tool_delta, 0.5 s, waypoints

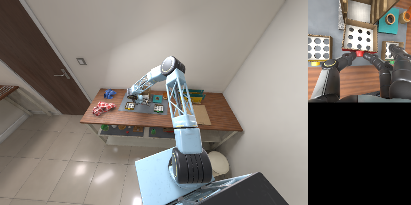R -144 886 790, 23 90 38, 97 -19 -12, 17, tips 0 -21 175, 30 91 177, 0 20 178, -30 92 177. Camera 1780, 0 74 67, 100 0 0

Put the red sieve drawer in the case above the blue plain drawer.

R513499504502502497485t500513496i500503499m500481493r500502499
